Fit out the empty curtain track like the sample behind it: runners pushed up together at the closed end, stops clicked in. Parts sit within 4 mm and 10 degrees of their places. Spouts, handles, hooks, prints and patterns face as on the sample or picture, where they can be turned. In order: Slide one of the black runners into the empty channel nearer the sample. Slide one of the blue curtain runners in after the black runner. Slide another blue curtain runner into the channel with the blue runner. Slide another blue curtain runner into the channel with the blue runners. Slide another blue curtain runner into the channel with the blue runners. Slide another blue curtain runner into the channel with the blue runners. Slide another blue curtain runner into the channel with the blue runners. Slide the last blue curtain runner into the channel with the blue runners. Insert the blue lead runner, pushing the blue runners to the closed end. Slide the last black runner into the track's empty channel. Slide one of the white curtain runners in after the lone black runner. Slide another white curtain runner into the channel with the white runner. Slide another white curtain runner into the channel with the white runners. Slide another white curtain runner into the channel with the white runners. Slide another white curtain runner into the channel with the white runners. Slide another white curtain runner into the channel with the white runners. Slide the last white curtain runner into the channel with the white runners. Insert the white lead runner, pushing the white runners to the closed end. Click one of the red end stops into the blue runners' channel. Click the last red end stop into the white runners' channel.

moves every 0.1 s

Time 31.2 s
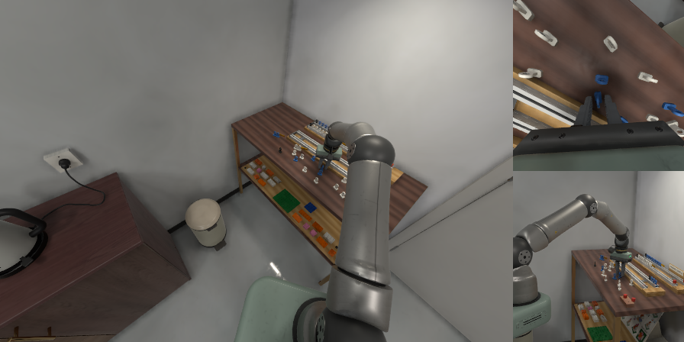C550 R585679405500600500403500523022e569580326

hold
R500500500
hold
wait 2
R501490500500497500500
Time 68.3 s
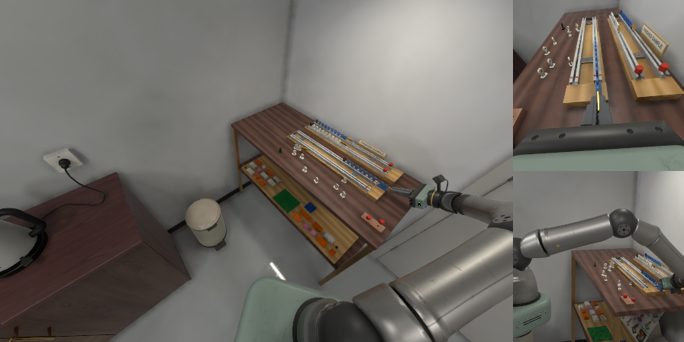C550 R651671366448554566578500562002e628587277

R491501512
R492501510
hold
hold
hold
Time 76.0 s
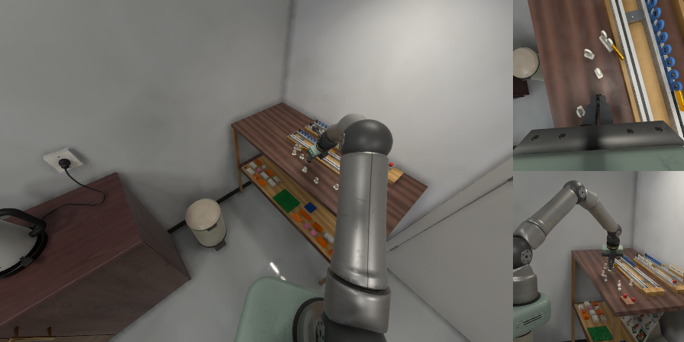C550 R571671411482593532587499550004e558567322

R544496466499497500500
R544496466499497500500
R544496467500497500500
R544496467500497500500
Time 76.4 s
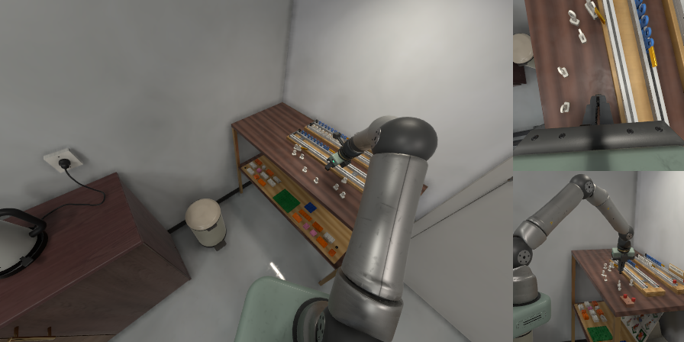C550 R590669397481593530584499554004e571560314

R544496467500497500500
R544496467499497500500
R544496467499497501500
R544496467500497500500
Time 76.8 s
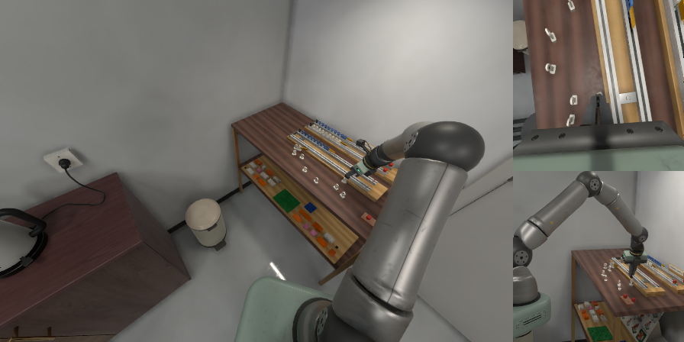C550 R610668382479593529582500558004e582557306

R544496467500497500500
R543496467500497500500
R543499469500497500500
R538504472500497500500
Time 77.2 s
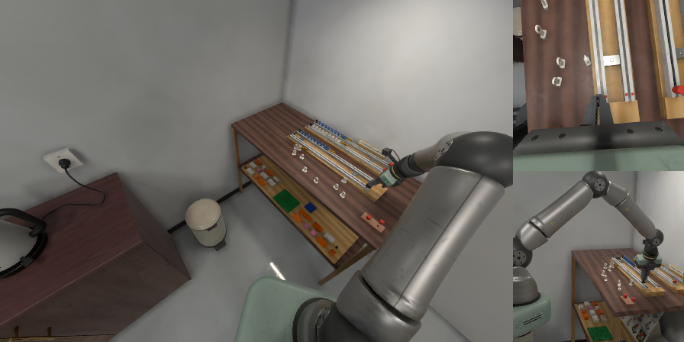C550 R629667368478593528579500562004e592557299

R525512481
R511517491
R503512498
hold
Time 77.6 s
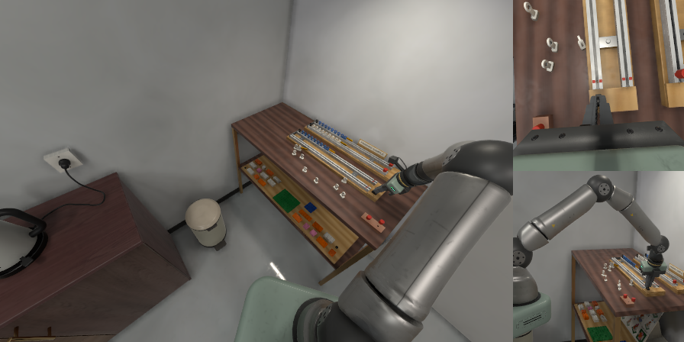C550 R634672364478593528578500562004e597561297

R500500500
R500500500
hold
R498502502
R496504505
R493503509
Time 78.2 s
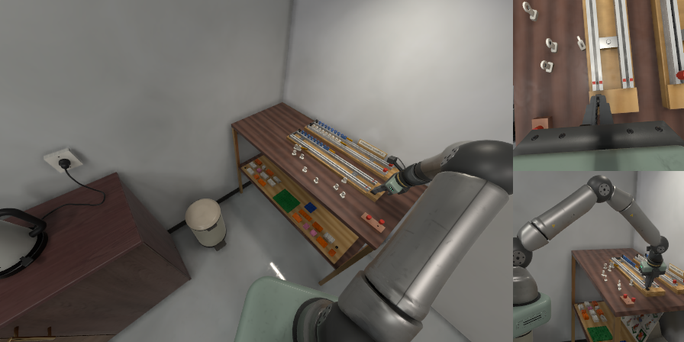C550 R633673365478593528578500562004e597561298

R491501512
R489501515
R488500516
R492500510
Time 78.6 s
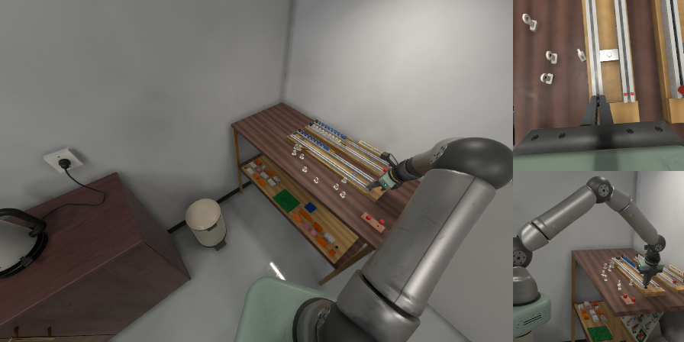C550 R629673371478593528578500562004e595562301

R496500504500500500518
hold
hold
hold
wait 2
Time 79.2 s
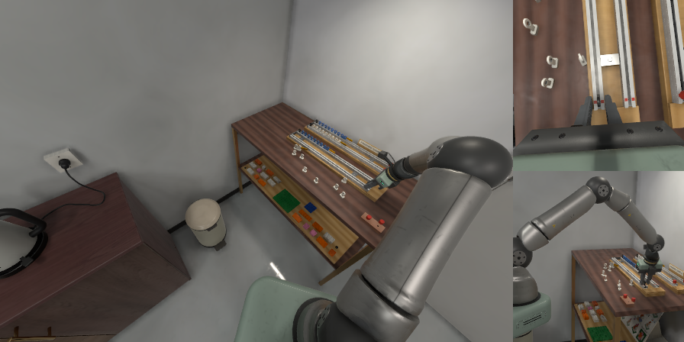C550 R628673372478593528578500562022e594562302

R501489500499499499500
R501475500498497498500
R499460500497495495500
R495454502495492493500
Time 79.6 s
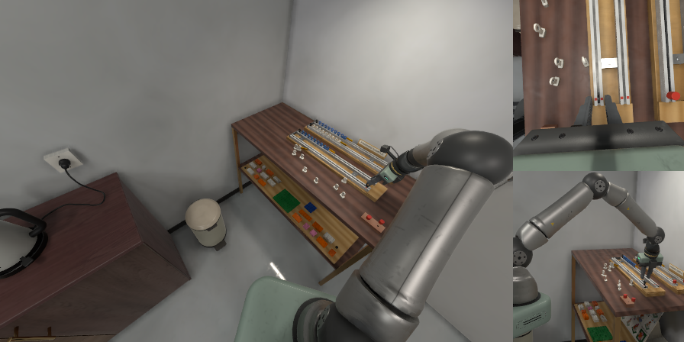C550 R628663372480595525575499566022e589557301

R480466513494491492500
R466485523493490492490
R458497529492490492500e471503520
R459507528493491492500
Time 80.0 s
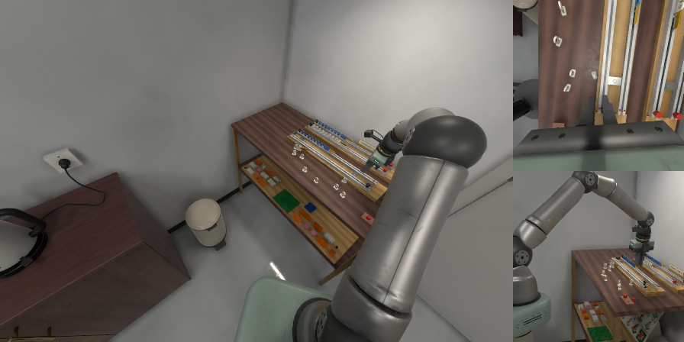C550 R615653380489599512565497576012e577554306

R472526519493491493500
R486543508493490494500
R497542502494492495500
R500530500496495496500
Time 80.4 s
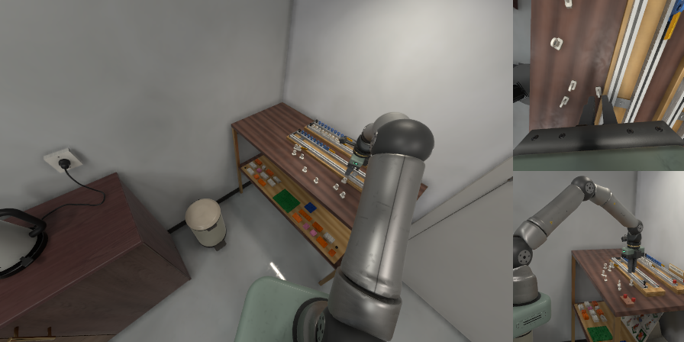C550 R607668385498600501553500585012e571563316

R500515500
hold
R501500499500500500500
hold
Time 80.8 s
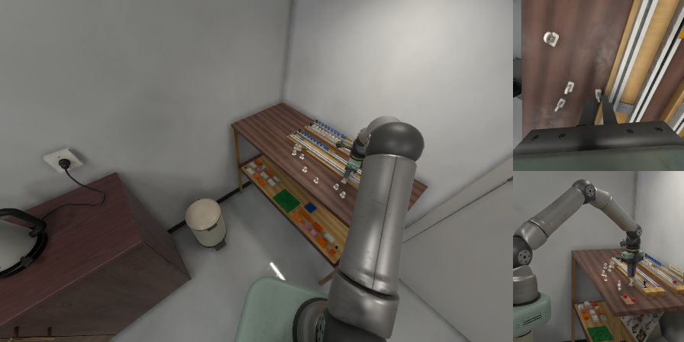C550 R607672386500600500552500586012e571566318

R500500500
hold
R500505500
R500515500
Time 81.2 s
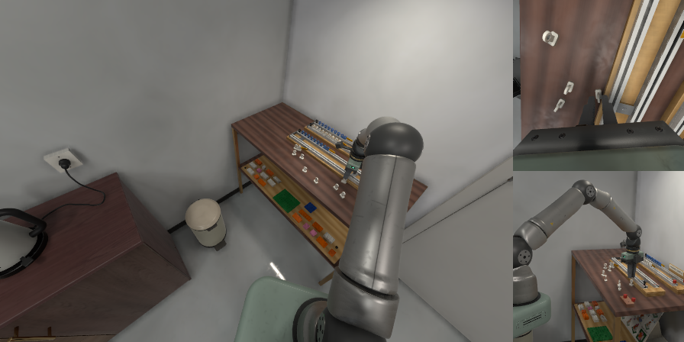C550 R607674386500600500552500586012e571566318

R500518500
R500512500500499500500
hold
R500501500
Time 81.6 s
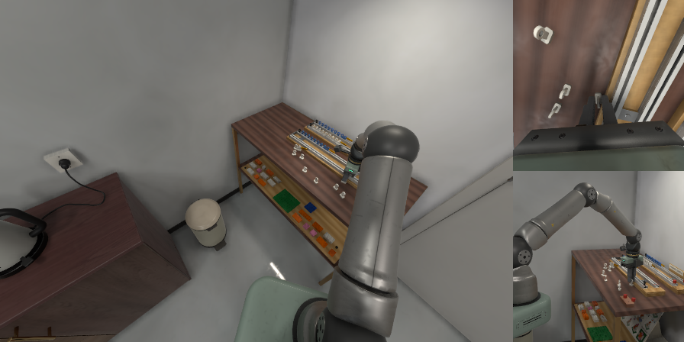C550 R607678385500600500551500586012e571569319

R500500500500500500488
hold
hold
hold
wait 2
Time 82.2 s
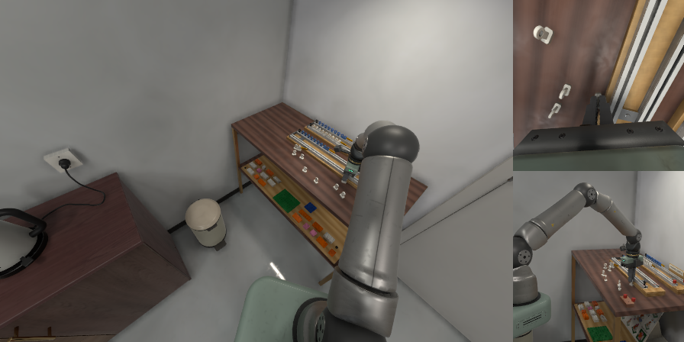C550 R607678385500600500551500586004e571569319

R500489500500502500500
R500475500500504500500
R500460499500506500500
R504453497500509500500
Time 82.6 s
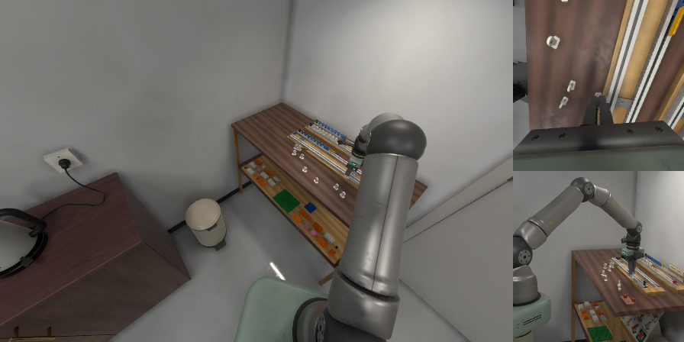C550 R607665385500600500557500582004e570563316

R517461487500512500500
R531477475500512500500
R540490468500512501500
R542497467499511501500
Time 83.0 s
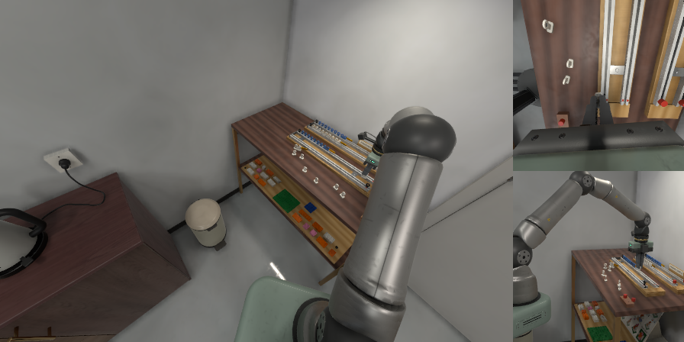C550 R621656374500600500572500570004e573556310

R540505469499510500500
R533512474500508499500
R520522484500505499500
R508530494
